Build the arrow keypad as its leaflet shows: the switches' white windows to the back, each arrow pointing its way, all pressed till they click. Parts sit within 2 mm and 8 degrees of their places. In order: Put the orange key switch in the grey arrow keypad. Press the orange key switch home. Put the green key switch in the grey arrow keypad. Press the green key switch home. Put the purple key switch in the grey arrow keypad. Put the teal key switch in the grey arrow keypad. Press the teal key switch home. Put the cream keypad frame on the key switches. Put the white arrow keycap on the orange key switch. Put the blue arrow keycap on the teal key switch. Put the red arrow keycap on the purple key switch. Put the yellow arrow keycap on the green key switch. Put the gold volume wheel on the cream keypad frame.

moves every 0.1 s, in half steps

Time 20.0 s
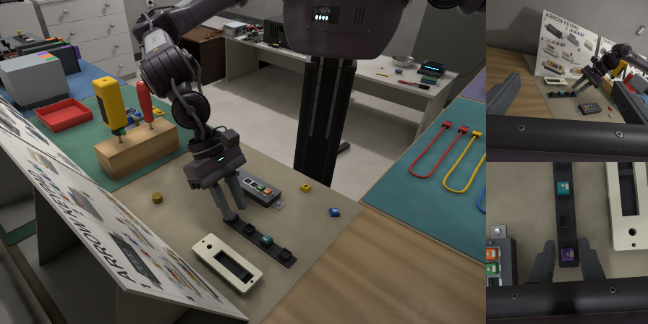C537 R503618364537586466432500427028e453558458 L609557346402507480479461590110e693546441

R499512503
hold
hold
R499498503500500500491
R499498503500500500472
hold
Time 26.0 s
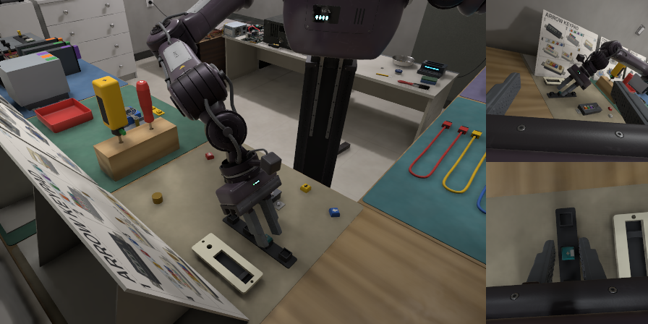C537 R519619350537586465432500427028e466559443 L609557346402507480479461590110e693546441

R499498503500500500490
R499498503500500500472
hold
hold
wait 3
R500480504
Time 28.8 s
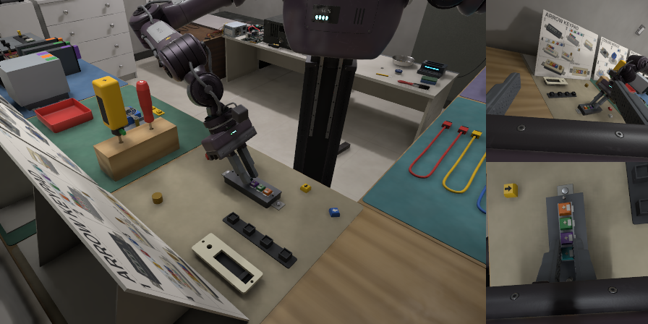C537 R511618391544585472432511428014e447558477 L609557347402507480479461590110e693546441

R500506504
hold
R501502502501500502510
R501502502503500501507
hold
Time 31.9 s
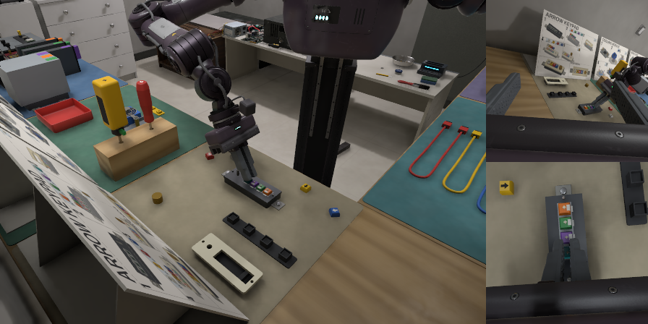C537 R511617391537586465431500427007e446557479 L609557346402507480479461590110e693546441

R497466484500500500540
R489472455500500500540
R484480422498500501540
R479490405498500501540
R478496403500500500528
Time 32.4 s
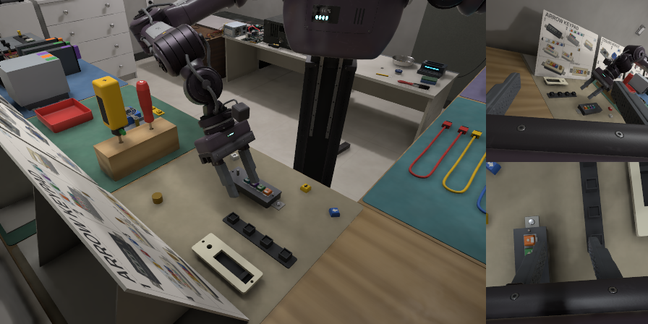C537 R507611373537586465431500427058e450558466 L609557346402507480479461590110e693546441

R479496405
R479496405497500499500
R478500407
R478504407
R480512417
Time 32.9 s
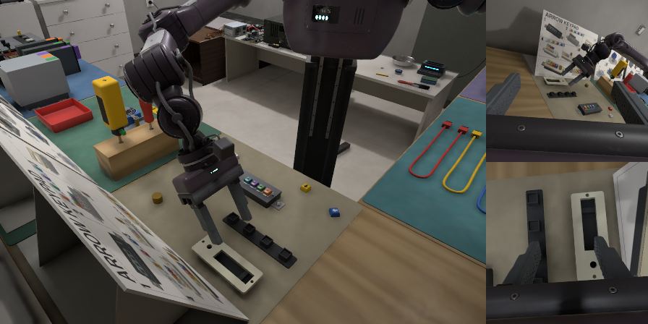C537 R502612346538585465432500427064e461555445 L609557346402507480479461590110e693546441

R485520435
R489524464
R493520490
R496512502
hold
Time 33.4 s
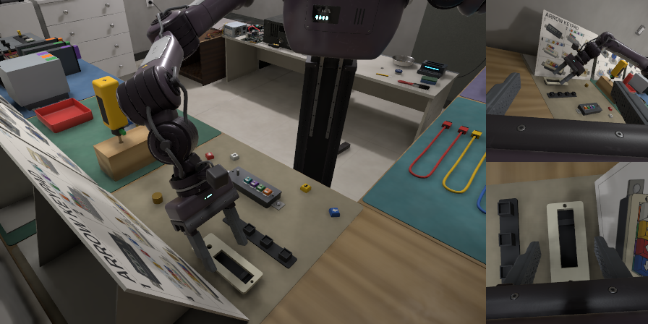C537 R500617339538585464432500427064e468553437 L609557347402507480479461590110e693546441

hold
hold
hold
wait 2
R500500504
hold
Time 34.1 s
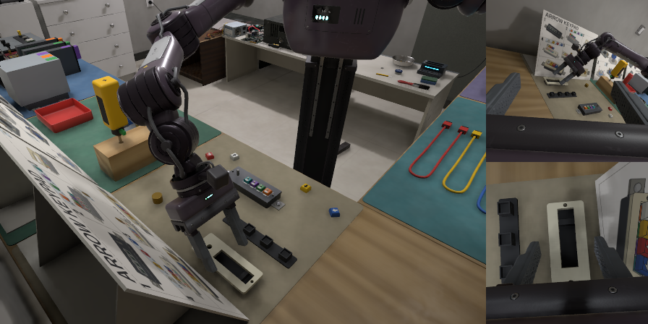C537 R500617339538585464431500427064e468554438 L609557346402507480479461590110e693546441

hold
hold
R499506503
R498514501
R499514503
R499506503
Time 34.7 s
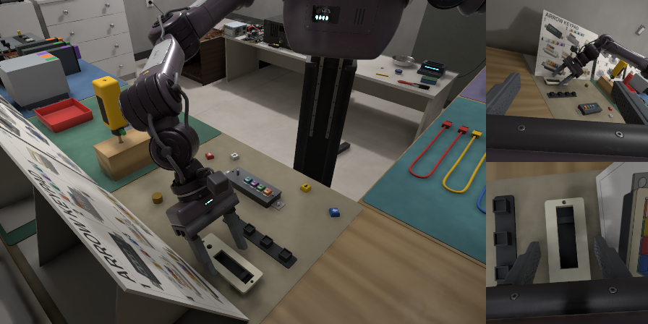C537 R500620339538585464431500427064e468554437 L609557346402507480479461590110e693546441

R499502503
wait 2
R500498504500500500472
hold
R499498503
hold
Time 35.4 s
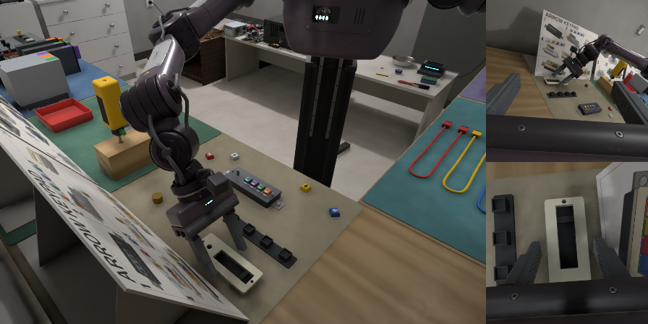C537 R500620338538585464431500427055e469554437 L609557346402507480479461590110e693546441

hold
hold
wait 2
R500480504
R500464511
R506456539
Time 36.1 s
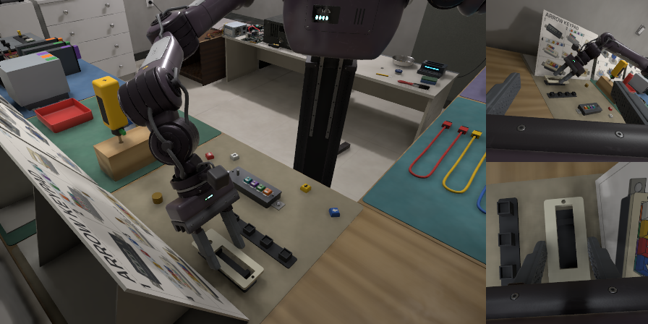C537 R500616339538585464431499427049e467553438 L609557346402507480479461590110e693546441

R516460572
R520472592499500498500
R523488599
R526498600
R526500600
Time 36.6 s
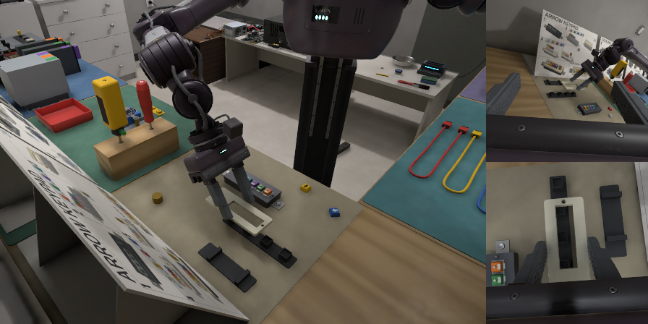C537 R506610363537585463431499427049e454557457 L609557347402507481479461590110e693546441

R524502601
R523504599
R521504589
R519508575
R512514549
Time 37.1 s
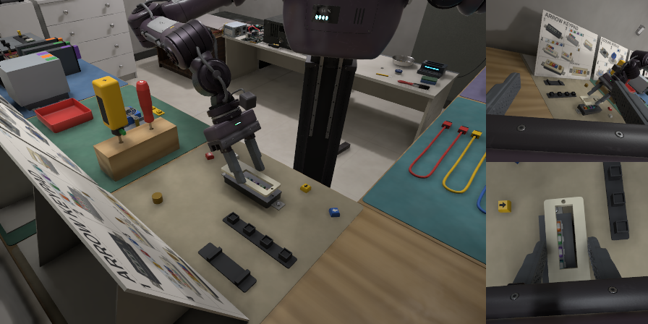C537 R512612387538585463431499427049e446556475 L609557347402507481479461590110e693546441

R504514524
R501508508
R500504504
R499500503498500501500
hold
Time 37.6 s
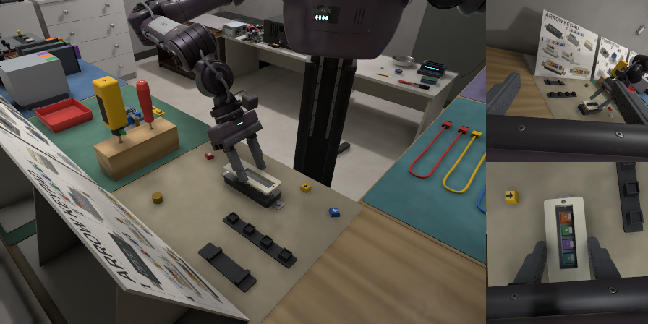C537 R512614390538585463431499427049e446556478 L609557346402507480479461590110e693546441

hold
hold
hold
R500500500
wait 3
R498506501
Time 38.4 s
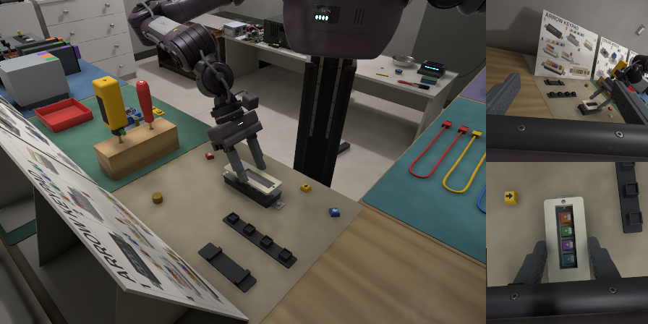C537 R512614390538585463431499427049e446557478 L609557347402507480479461590110e693546441

R498514501502500499500
R501516502
R501512502
R499510503
R497510503
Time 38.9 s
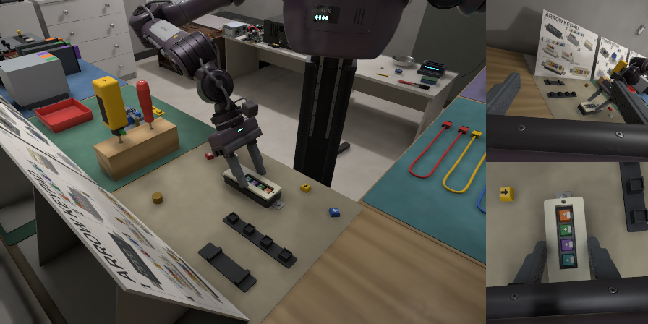C537 R512618390538585464431500427049e446558478 L609557347402507480479461590110e693546441

R498512505
R498514505
R499520507
R497526508
R497528508
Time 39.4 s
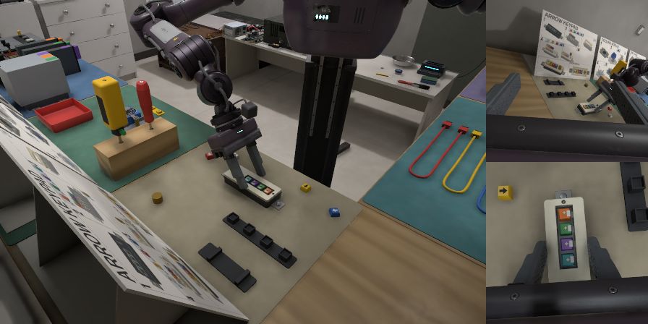C537 R512619390539584462431499427049e446558479 L609557347402507480479461590110e693546441

hold
hold
R498512505
R499502503503500503510
R499498503
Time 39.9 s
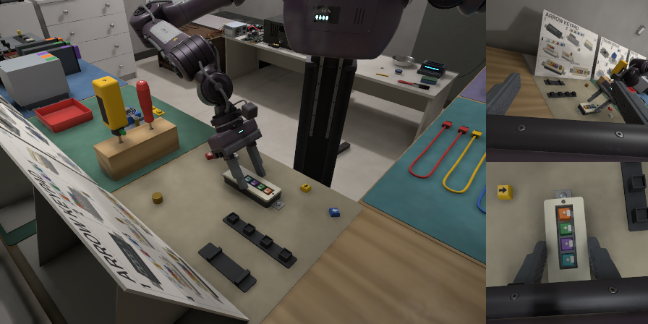C537 R512619390538585463431499427049e446558479 L609557346402507480479461590110e693546441

hold
hold
hold
hold
R499496503500500500473
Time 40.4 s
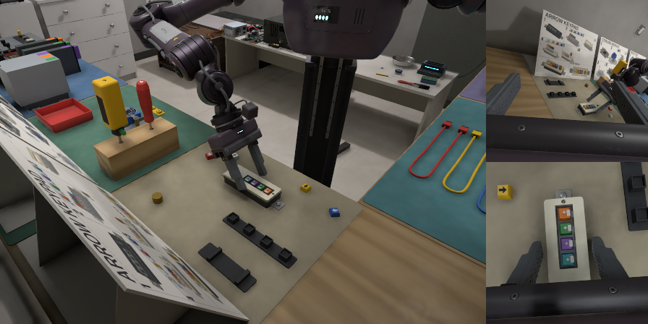C537 R512619390538585464431499427059e446558478 L609557347402507480479461590110e693546441

R499482503
R496466511
R485464546503504503500
R474472581506508504500
R468484599506510504500
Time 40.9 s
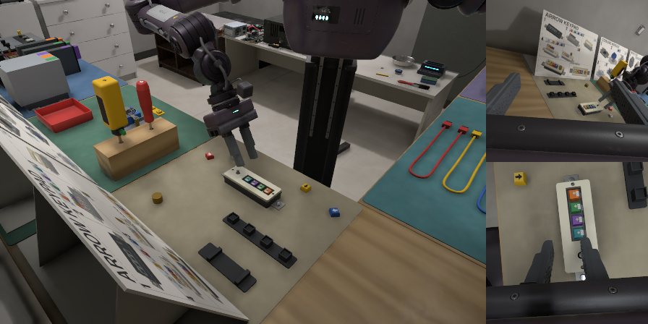C537 R508611402534587464428500430032e443551485 L609557346402507481479461590110e693546441

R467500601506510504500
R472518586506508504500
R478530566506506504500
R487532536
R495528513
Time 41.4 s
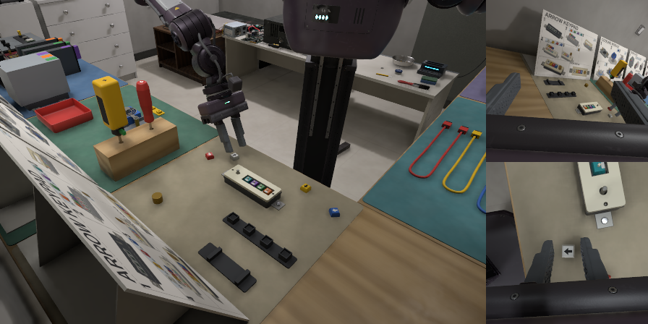C537 R502617419529589466424500435032e440537502 L609557347402507480479461590110e693546441

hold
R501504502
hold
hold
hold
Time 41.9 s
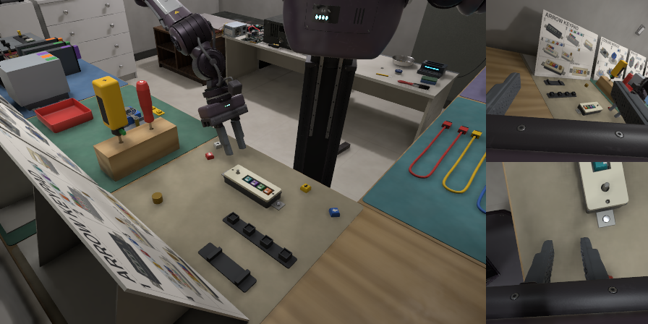C537 R502619419529589466424500434032e440537502 L609557347402507480479461590110e693546441

hold
R499482503
R494468507501502502500
R474468531511512510500
R453478553522520517500
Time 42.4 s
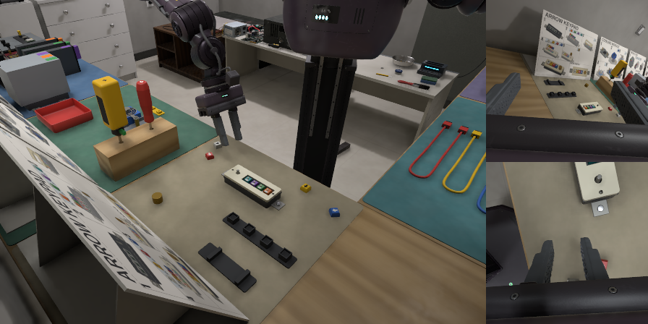C537 R498613424523593470421500439032e440534503 L609557347402507480479461590110e693546441

R451502554522520517500
R462528543518516512500
R478534525511508506500
R493526509
R500514504501500502500
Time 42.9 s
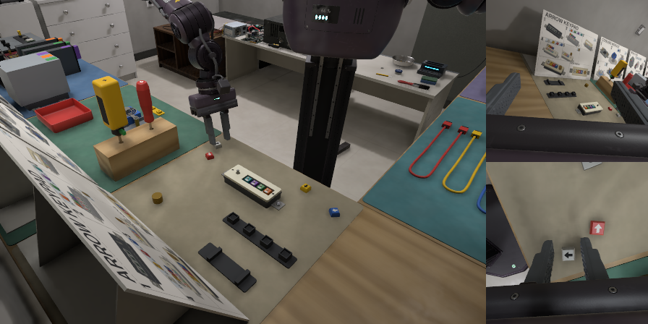C537 R491619431513597479415500447032e440533504 L609557347402507480479461590110e693546441

hold
hold
hold
R495500504500502500500
R492502508500506500500
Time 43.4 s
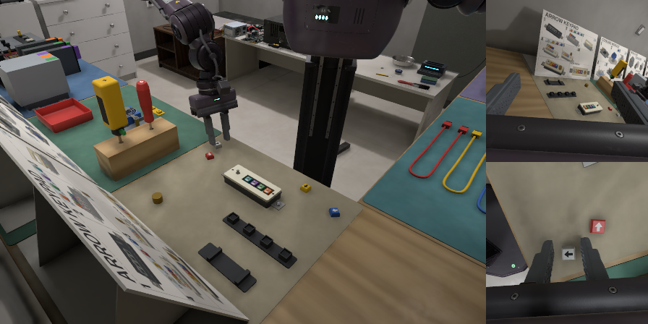C537 R491619431513597479415500448032e440534504 L609557347402507480479461590110e693546441

R492504512500506500500
R492504512500506500500
R495508509
R498514505
R501512502
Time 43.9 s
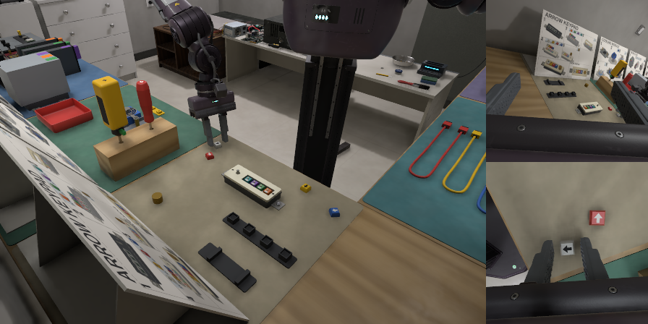C537 R490622433512597479413500451032e440531505 L609557347402507480479461590110e693546441

R500508500
hold
hold
R502500504498500501475
hold
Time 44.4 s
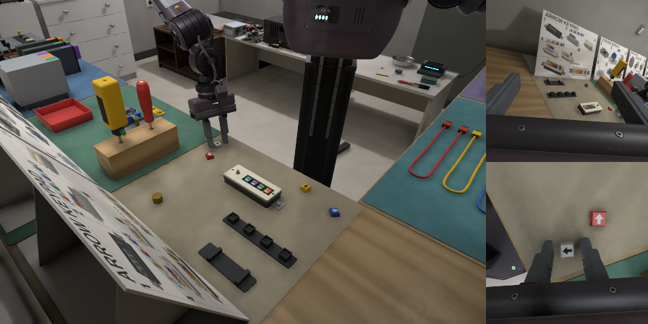C537 R490623433511597478413499451032e440532505 L609557347402507480479461590110e693546441

R499500503
hold
hold
hold
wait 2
R501480502
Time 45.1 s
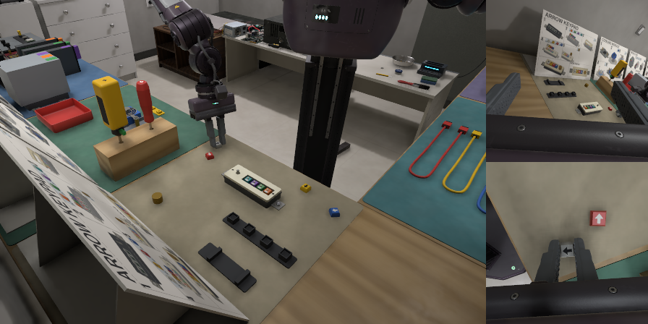C537 R490622433512597478413499451017e440532505 L609557347402507480479461590110e693546441

R503458497500504500500
R517446469500522500500
R534446442501540497500
R532464438500542500500e503586401
R526486450500536500500e507538405
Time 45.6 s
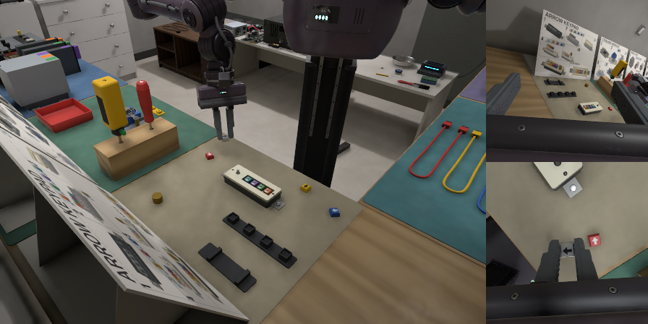C537 R496611422506597476403500476017e441544492 L609557346402507480479461590110e693546441

R525494457500532500500e504500413
R525494461500530500500e507482414
R530496452500536500500e512472401
R537498434500548500500e526464378
R542498421500556500500e549450361
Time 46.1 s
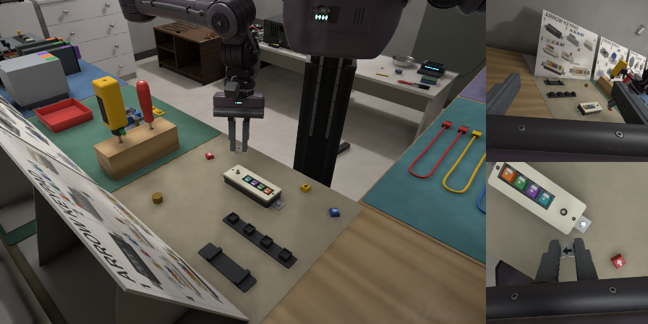C537 R505610406497597476401501514017e445539465 L609557347402507480479461590110e693546441

R550498413500564500500e568444360
R553498412498568501500e586442367
R550502418498562501500e594440390 Le499500498
R542506432500552500500e590450416
R525510457499534498500e563472449
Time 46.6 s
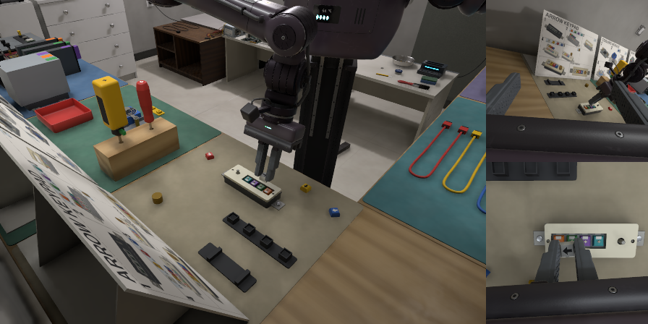C537 R518611384484597482424499564017e467523433 L609557346402507480479461590110e693546441

R511514480497518499500e530488478
hold
R499502503
hold
hold
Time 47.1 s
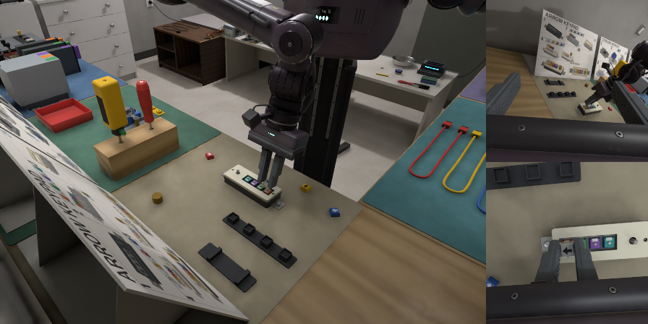C537 R519613382483597482427500568017e471521430 L609557347402507480479461590110e693546441

R501506502
R499514503e508496494
R499514503e512490493
R499512503e510496493
R500514504e507504495
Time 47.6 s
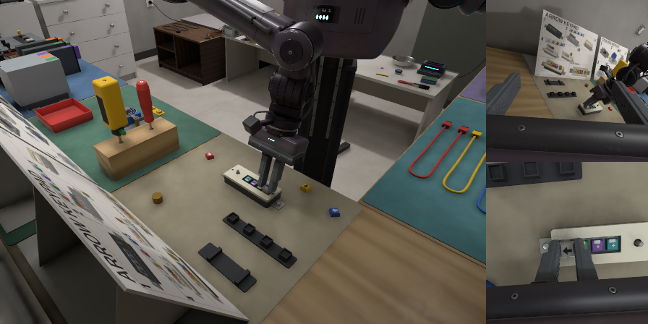C537 R519616382483597482427500568017e473520429 L609557347402507480479461590110e693546441

R500512504e505508496
R500514504e505510496
Re503510497
hold
hold
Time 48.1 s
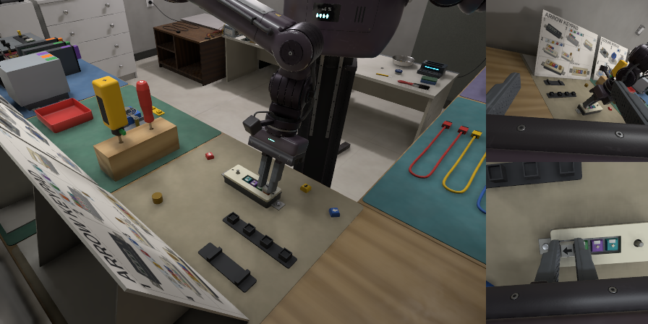C537 R519617382482597481427500568017e473520429 L609557347402507480479461590110e693545441

R500506504e506498498
R499500503501500497510e504486500
hold
hold
R499500503500500500500
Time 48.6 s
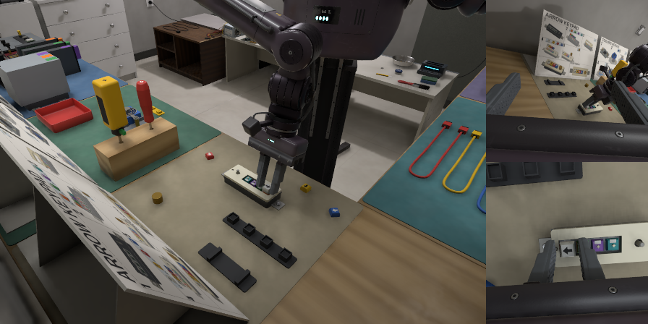C537 R519617382483597482427500568027e473518429 L609557346402507480479461590110e693546441

R501496502500500500505
R508482499498494501500
R523472492495484504500e518476492
R557476480488460507500e541472480
R591484468482436510500e556478474
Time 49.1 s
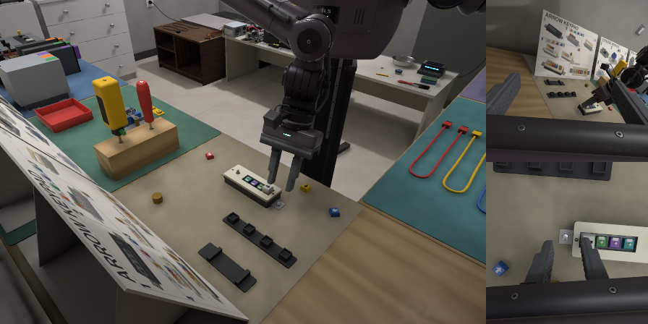C537 R528612378485595472413500550032e478514427 L609557347402507480479461590110e693546441

R609492464478426509500
R609498464475426508500
R593512469477436503500
R573526477483450501500
R543530488489470500500
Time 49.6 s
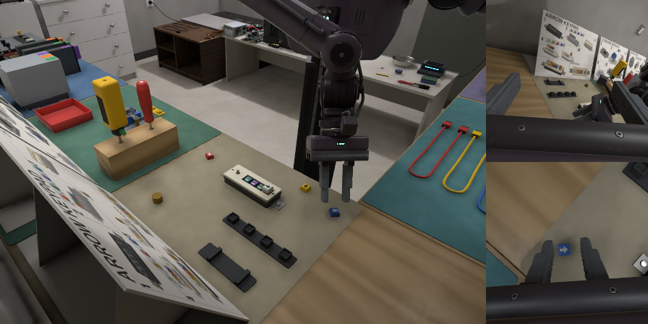C537 R554616370502587451400499494032e490515421 L609557347402507480479461590110e693546441

R514526496
R500514500
R497504503499500498500
hold
hold
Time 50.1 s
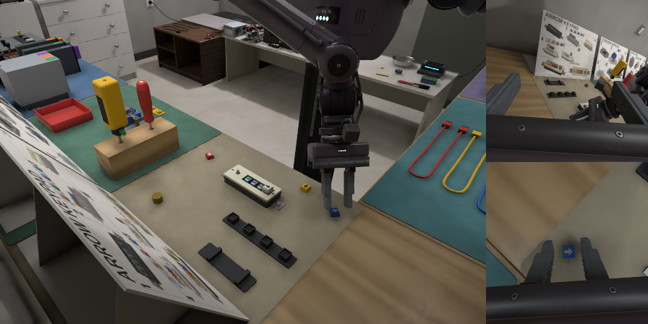C537 R555618370504587450400500491032e491517421 L609557347402507480479461590110e693546441

R497510503
R497520503500498500500
R499516503
R499508503
R499504503
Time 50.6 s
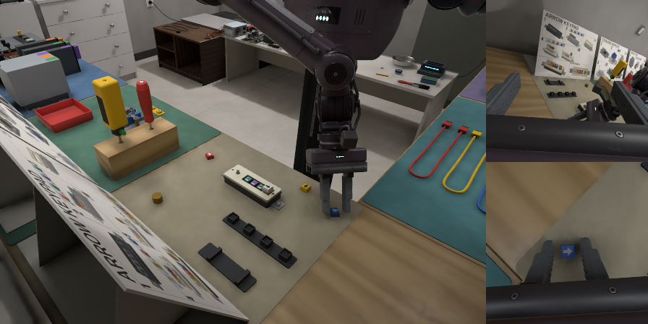C537 R554622370504587450400500491032e491519420 L609557346402507480479461590110e693546441

hold
hold
R497500503502500499476
hold
R499498503
hold
